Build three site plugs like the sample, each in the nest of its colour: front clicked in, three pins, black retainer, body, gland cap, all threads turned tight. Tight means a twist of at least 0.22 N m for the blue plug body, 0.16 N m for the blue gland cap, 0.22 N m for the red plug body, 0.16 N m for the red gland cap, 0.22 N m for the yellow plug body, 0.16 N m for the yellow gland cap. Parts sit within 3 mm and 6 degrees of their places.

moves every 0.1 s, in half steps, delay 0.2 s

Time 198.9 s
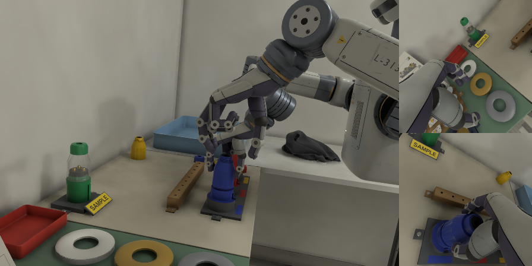C513 R524573461498600499415499553061t515510625i524587626m506586626r490543556l478541552e549510530 L518538388500600500589500455059t515490624i524416625m506416625r490460566l478461559e596522326

R500474502t500502500r500500503l500500503
R498448502t500498500i500503500m500503500r500500502
R494422506r500500502l500500502e512442510
R488416518500498500500r500500502e520426518
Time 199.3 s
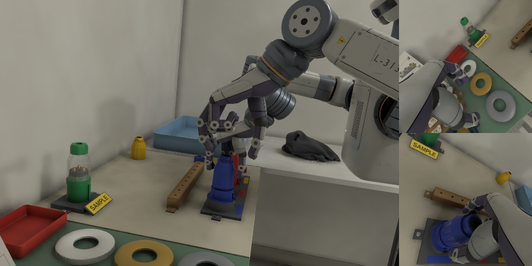C513 R524571462499600499415499553071t515503625i524589626m506589626r490541563l478540557e550509530 L517538388500600500589500455059t515490624i524416625m506416625r490460566l478461559e596522326

R474436536500496500500r500500502l501500502e520446534
R462468554500494500500e518478554
R445488574500492498500e517498570
R435498587500492500500e521506580
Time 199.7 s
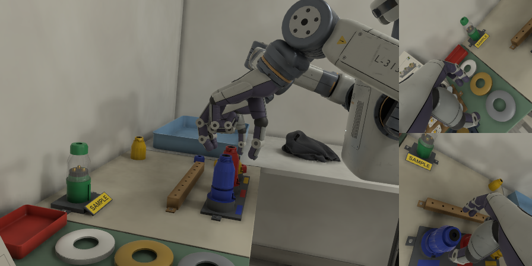C513 R521556465498600499415499552076t515501625i524592626m506592626r490541565l478539559e553498534 L518539388500600501589501455059t515490624i524416625m506416625r490460566l478461559e596522326

R429500595500490500500e523510580
R429500595500490500500e523524578
R431500593500490500500
R431502593502492500500
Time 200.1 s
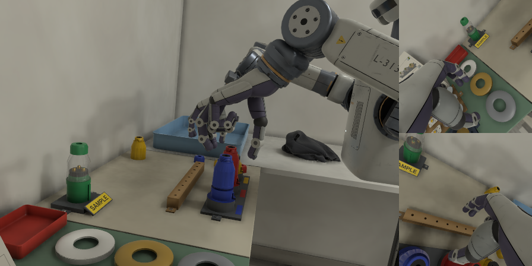C513 R509555482499600499412500547076t515501625i524592626m506592626r490541566l479539560e557498550 L517538388500600501589501455059t515490624i524416625m506416625r490460566l478461559e596522326

R429500593502490502500
R431500591500490502500
R431498595500490502500
R431498593500492500500e518510530
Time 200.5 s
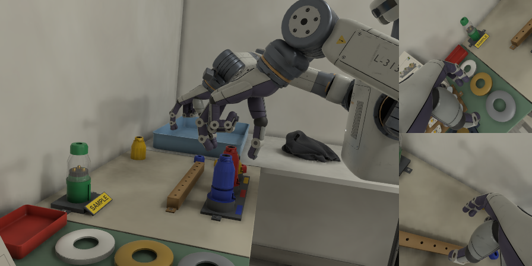C513 R495555501500600500409500541076t515501625i524592626m506592626r490541566l479539560e561503562 L517538388500600500589500455059t515490624i524416625m506416625r490460566l478461559e596522326

R431500593500492500500e514508522
R431500591500490502500
R431500593502490502500
R431498593502490502500
